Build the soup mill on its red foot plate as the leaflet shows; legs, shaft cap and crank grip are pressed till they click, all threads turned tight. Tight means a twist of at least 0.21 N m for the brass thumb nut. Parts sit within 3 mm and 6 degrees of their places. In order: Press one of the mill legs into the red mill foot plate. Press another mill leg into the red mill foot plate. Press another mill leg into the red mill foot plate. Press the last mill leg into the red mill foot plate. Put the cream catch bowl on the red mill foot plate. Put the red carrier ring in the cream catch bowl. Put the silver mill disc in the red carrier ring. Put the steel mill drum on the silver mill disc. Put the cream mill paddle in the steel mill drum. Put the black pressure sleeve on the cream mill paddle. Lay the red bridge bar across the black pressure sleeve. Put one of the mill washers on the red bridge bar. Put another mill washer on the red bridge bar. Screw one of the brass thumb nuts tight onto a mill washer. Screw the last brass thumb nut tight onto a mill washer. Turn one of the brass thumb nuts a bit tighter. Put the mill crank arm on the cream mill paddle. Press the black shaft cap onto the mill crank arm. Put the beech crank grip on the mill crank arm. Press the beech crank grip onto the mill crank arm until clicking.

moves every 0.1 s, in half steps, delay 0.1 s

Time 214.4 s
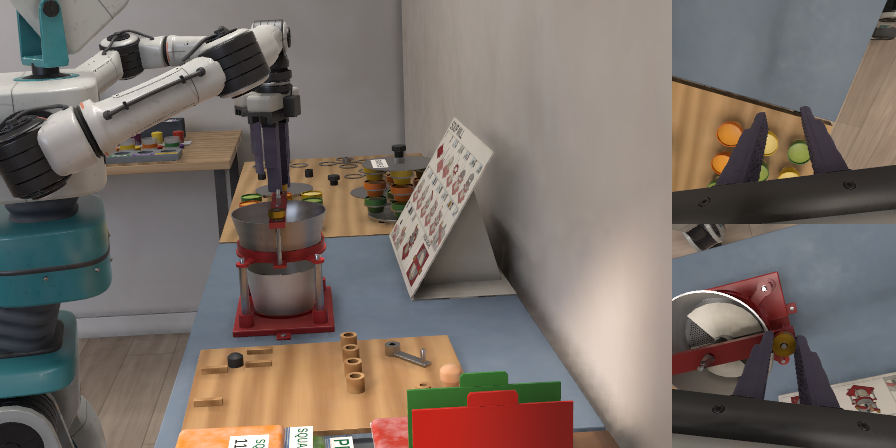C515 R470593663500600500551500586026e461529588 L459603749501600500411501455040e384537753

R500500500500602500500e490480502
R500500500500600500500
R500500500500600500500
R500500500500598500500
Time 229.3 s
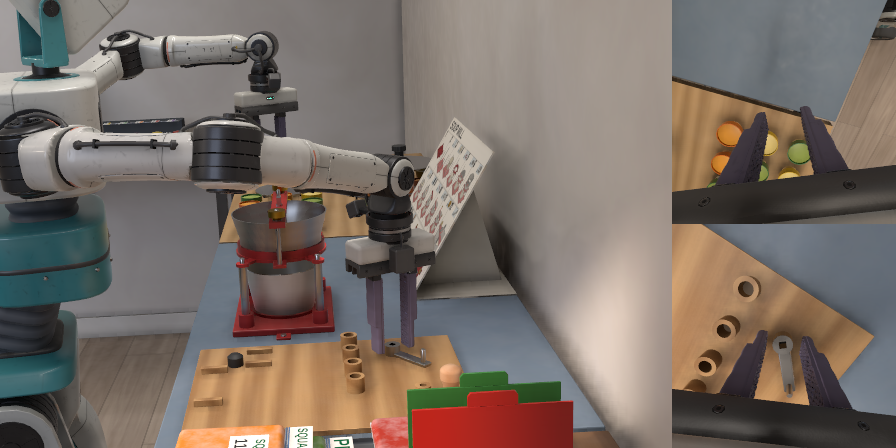C515 R515640584500600500590500544040e464553532 L459603749501600500411500455040e384537753

hold
R500500500500500500460
hold
hold
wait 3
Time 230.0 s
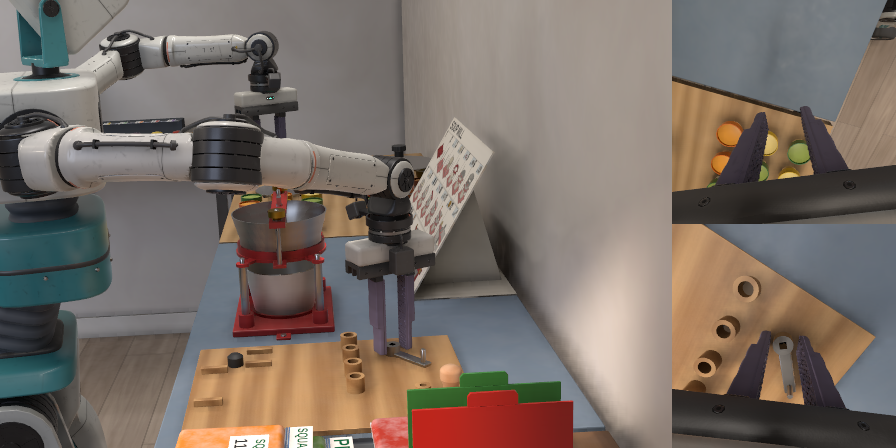C515 R515640584500600500590500544023e464553532 L459603749501600500411500455040e384537753

hold
hold
R500480500
R499460502500502500500
R497446505500506500500
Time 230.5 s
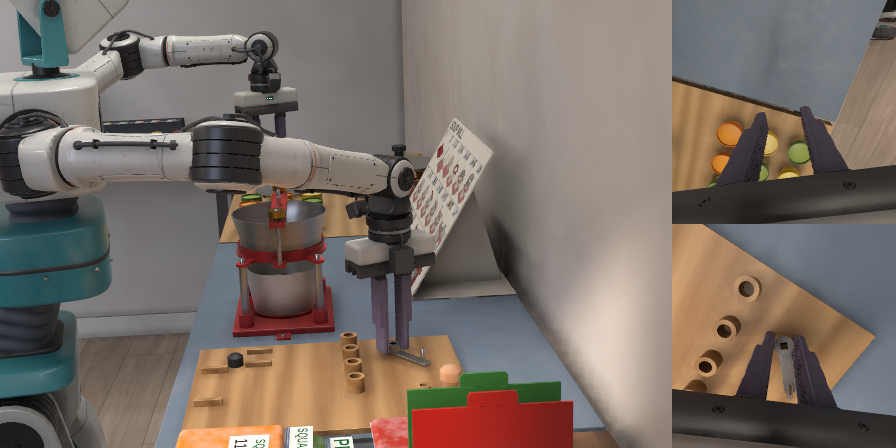C515 R515639584500600500590500544023e464553532 L459603749501600500411500455040e384537753

R490438511498512499500
R473430531497536501500e496458504
R456424552499560502500e498454513
R448418564500572500500e499450520
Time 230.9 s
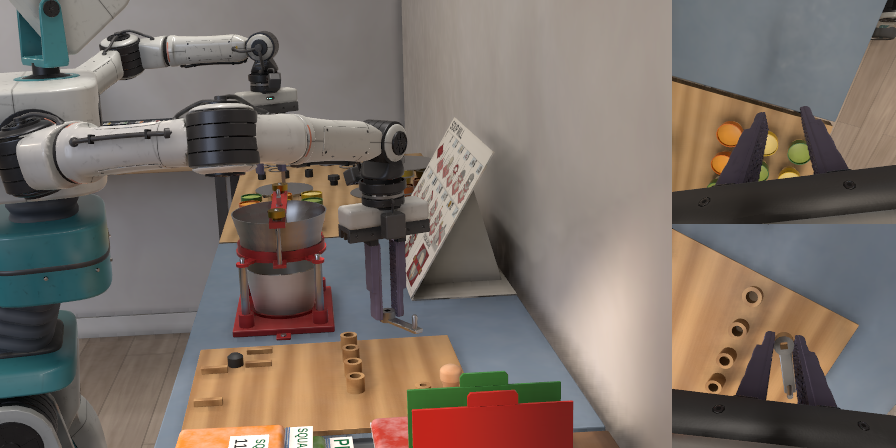C515 R511623589500600500597500524023e463543533 L459603748501600500411500455040e384537753

R445416566500578500500
R442416567499580502500
R443416570502580501500
R443416570500582500500
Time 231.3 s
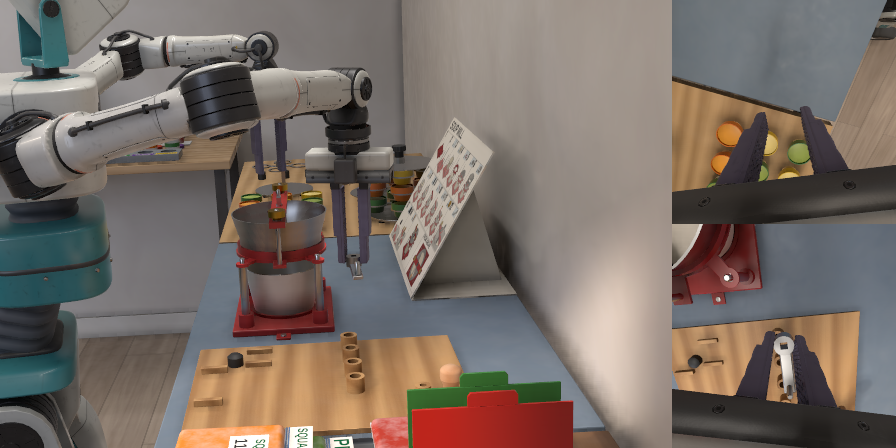C515 R500607602500600500596500473023e463535537 L459603749501600500411500455040e384537753

R442418567500582500500
R441430569500582500500e489442550
R440444571502584501500e487444554
R439462573502586501500e485452557
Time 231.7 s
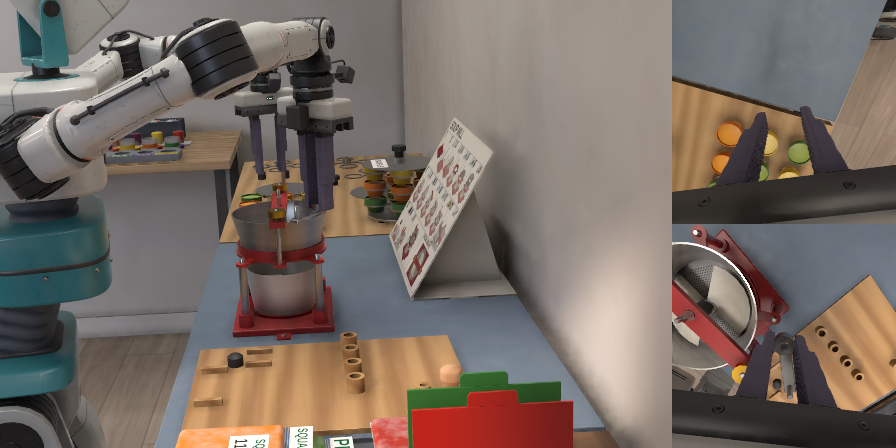C515 R487589617501600500563499422023e461523547 L459603749501600500411500455040e384537753

R439478573500586500500
R445488566499580502500
R454492557502568501500
R466496541502550501500
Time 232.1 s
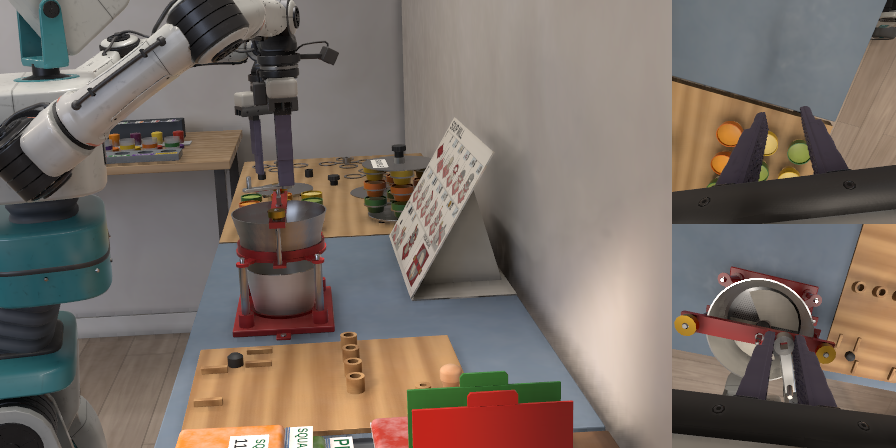C515 R474583633500600499504499400023e457513560 L459603749501600500411500455040e384538753

R478496527500534500500
R489498513500518500500
hold
hold
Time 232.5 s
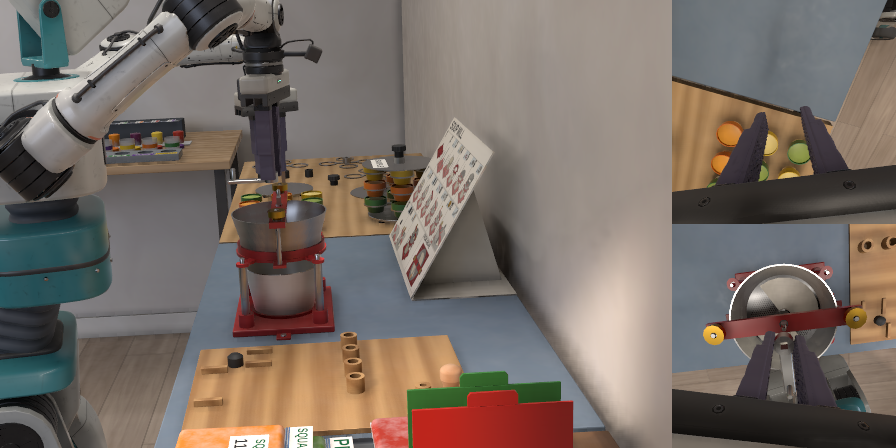C515 R468583639500600500476500403023e455510565 L459603749501600500411500455040e384538753

hold
hold
R504504500500498500500
R507506499
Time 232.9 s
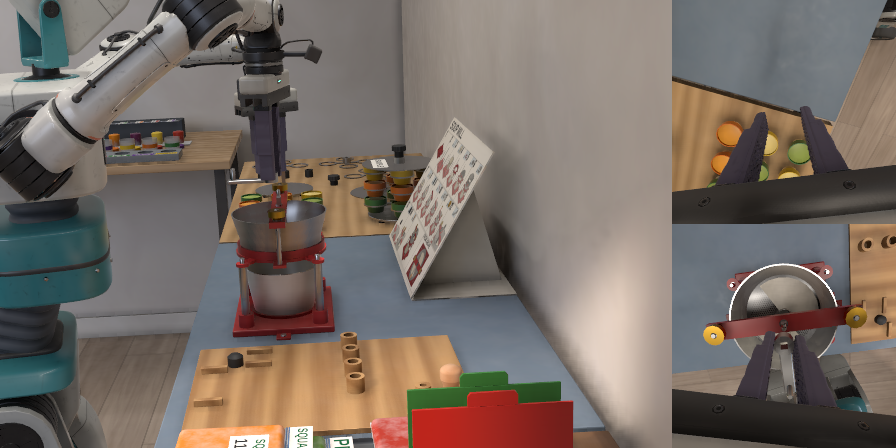C515 R468583639500600500476500403023e455510565 L459603749501600500411500455040e384538753

R509508500500498500500
R509508500500496500500
R507506499
R507506499
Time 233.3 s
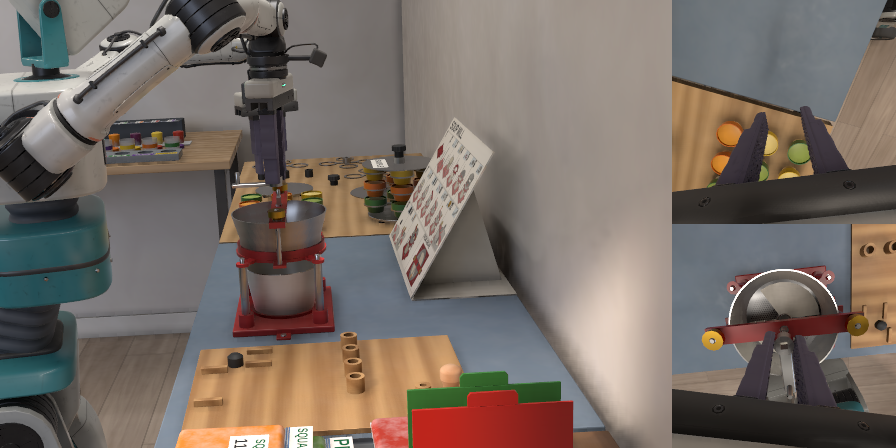C515 R470585639500600500479500402023e456511565 L459603749501600500411500455040e384538753

R504510500
R500512500
R498510499
R498510499
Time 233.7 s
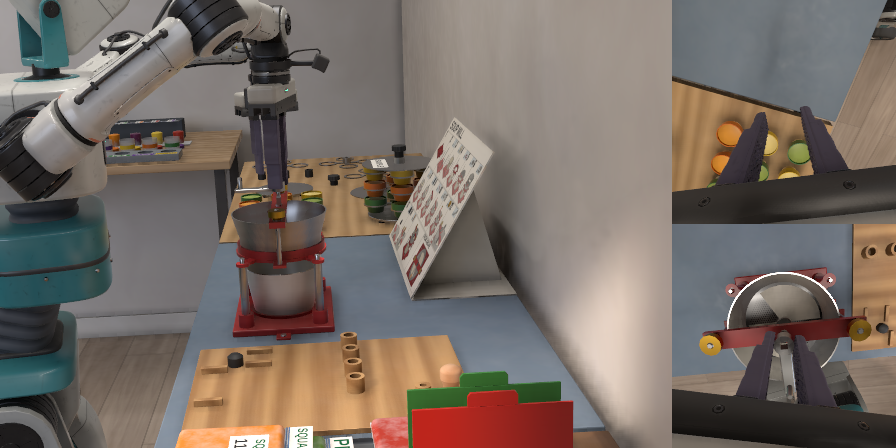C515 R471587639500600500479500402023e457512566 L459603749501600500411500455040e384538753

R500510500
R500510500
R500510500
R500512500
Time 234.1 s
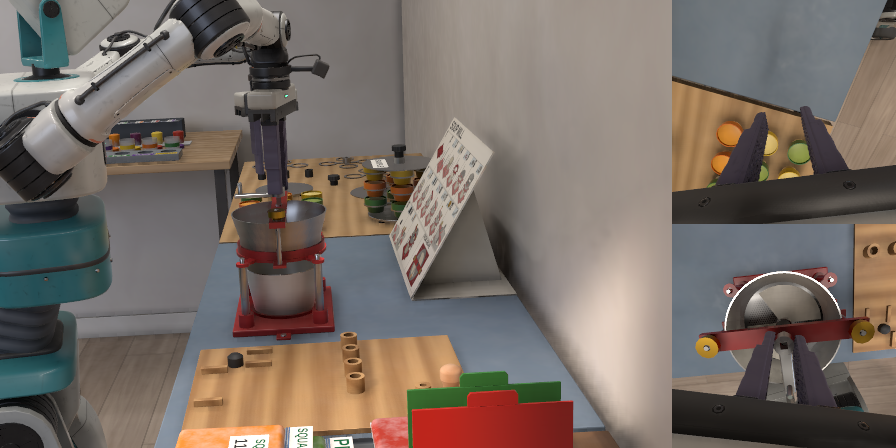C515 R471589639500600500479500402023e457513565 L459603749501600500411500455040e384538753

R500512500
R500510500
R500510500
R500510500
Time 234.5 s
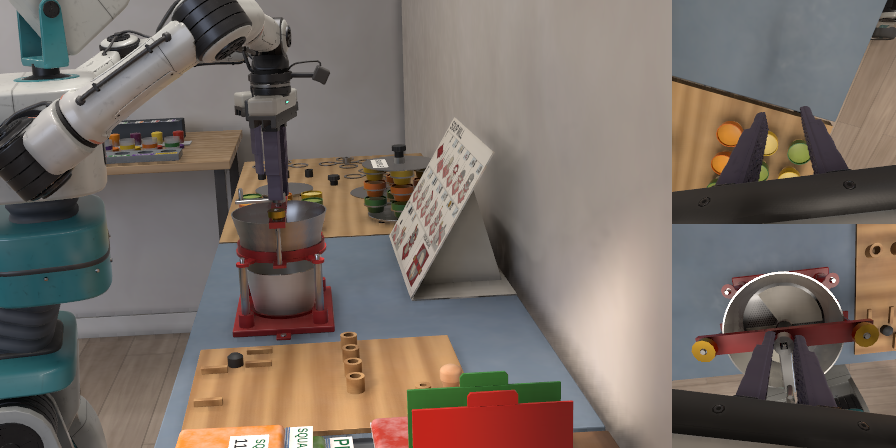C515 R471592639500600500479500402023e458514566 L459603749501600500411500455040e384538753

R500506500
hold
hold
R500504500500500500513
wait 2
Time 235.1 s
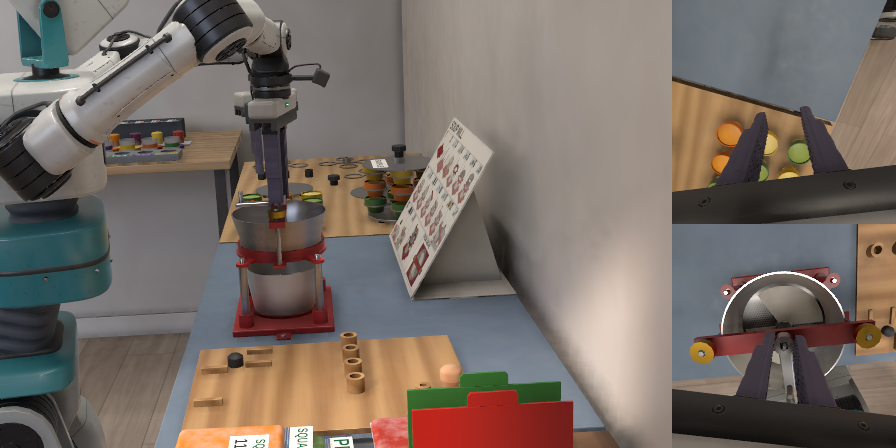C515 R471593639501600500479500402023e458514566 L459603749501600500411501455040e384538753

hold
hold
hold
R500478500
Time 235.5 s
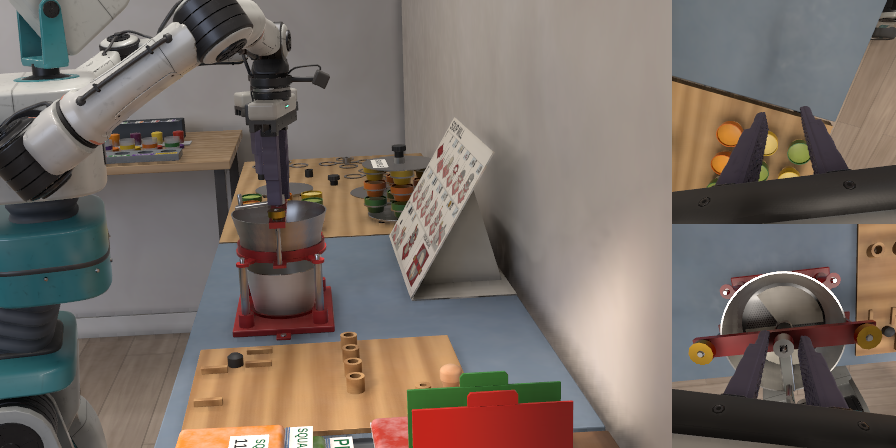C515 R471593639500600500479500402036e458515566 L459603749501600500411500455040e384538753

R500460496500498500503
R494456472500494500500
R486466444499490502504
R481486412499486502500e485492412
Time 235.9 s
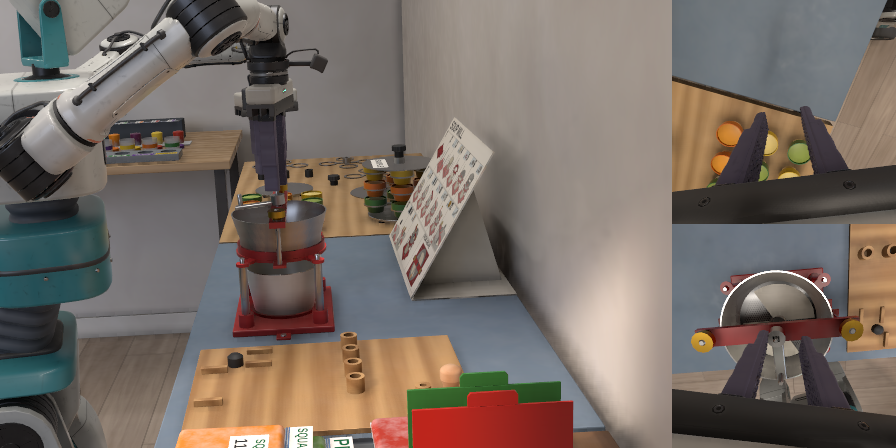C515 R469585633500600500483500401040e456512559 L459603749501600500411500455040e384538753

R476508392500482500500e481502390
R473516384500480500500e476516383
R472522386499480502500e474528386
R476550403499482502500e481540408
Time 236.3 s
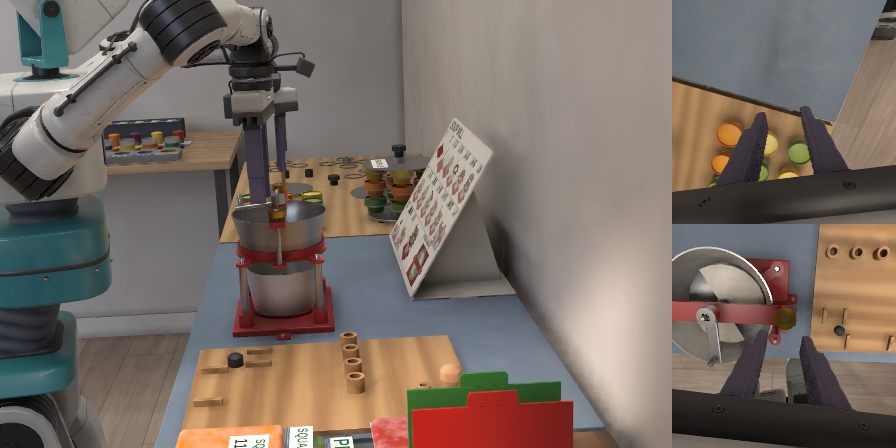C515 R464587608500600501497501400040e451515534 L459603748501600500411500455040e384538753

R483582422497486501500e490548430
R486600437497490501500e495552446
R487606445499490502500e497554452
R487606445500490500500e495556457
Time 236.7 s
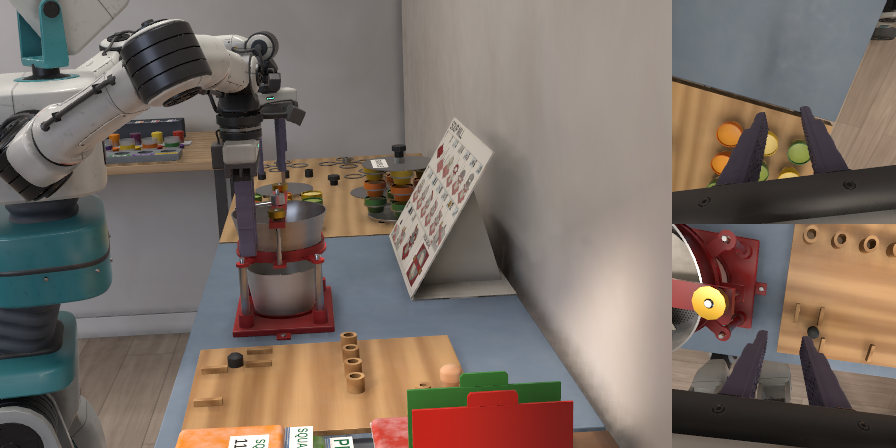C515 R461605595500600500506500400040e449523522 L459603749501600500411500455040e384538753

R486604446500490500500e490552457
R487594454500492500500e491562460
R491578460498494499500e491562464
R493558470498494499500e492544476
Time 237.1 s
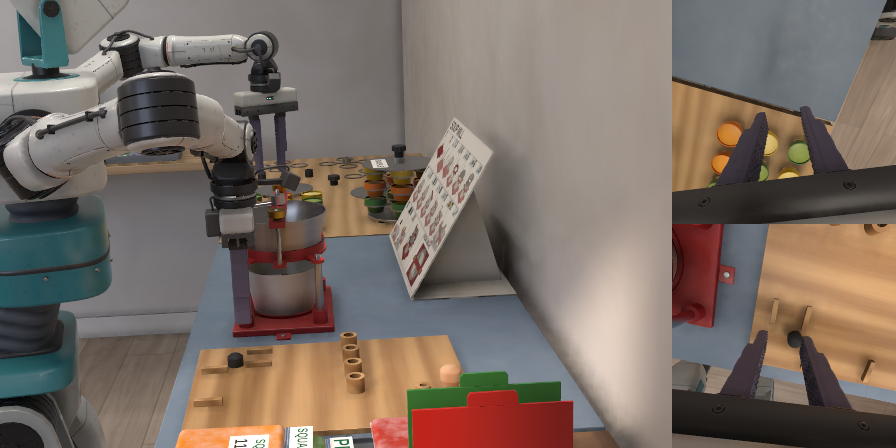C515 R458627583499600500513500401040e448536513 L459603749501600500411500455040e384537753

R495538479e493530483
R498518490e495518488
hold
hold
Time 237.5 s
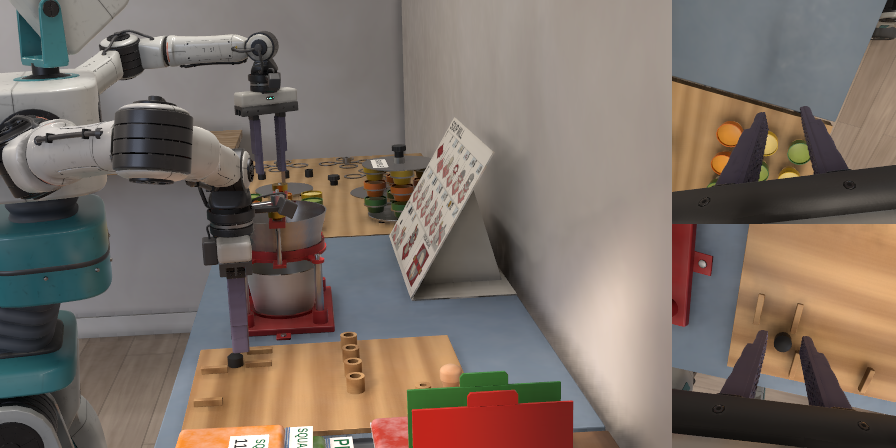C515 R457634579500600500515500401040e446544509 L459603748501600500411500455040e384537753

hold
R494514499
R490528497
R492532498e504526497
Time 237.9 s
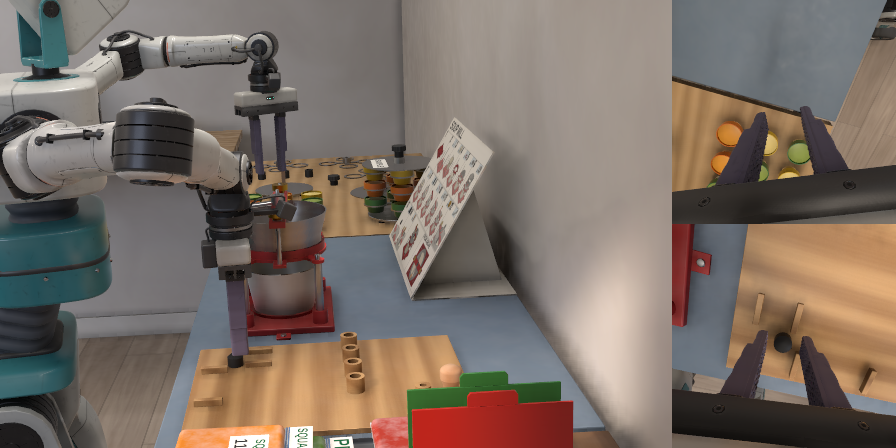C515 R457636579500600500515500401040e446545509 L459603749501600500411500455040e384538753

R498528499e504526497
R500518500
R500506500
hold
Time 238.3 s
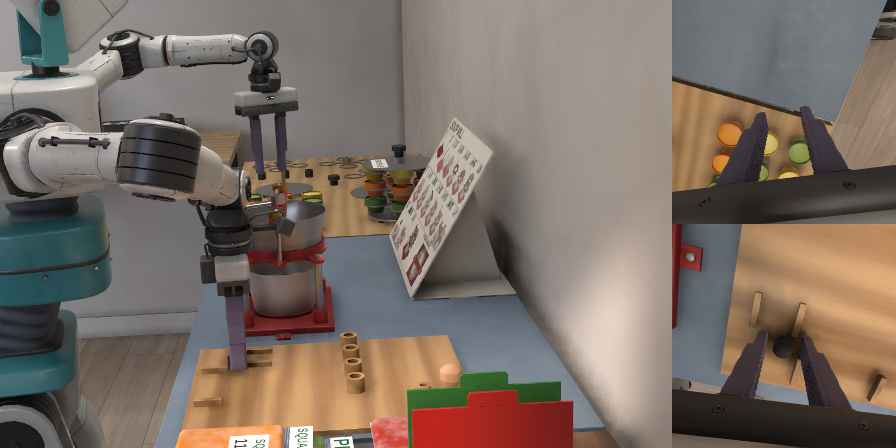C515 R456641579500600500515500401040e448549509 L459602748501600500411501455040e384537753

R498500499500500500460
hold
hold
hold
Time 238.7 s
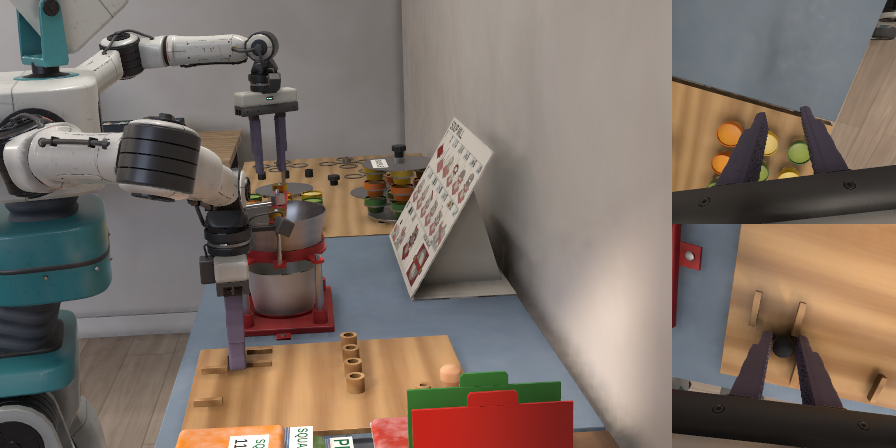C515 R456641579500600500515500401023e447549509 L459603749501600500411500455040e384537753

hold
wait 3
R502482501
R501462503
R501446507500494500500
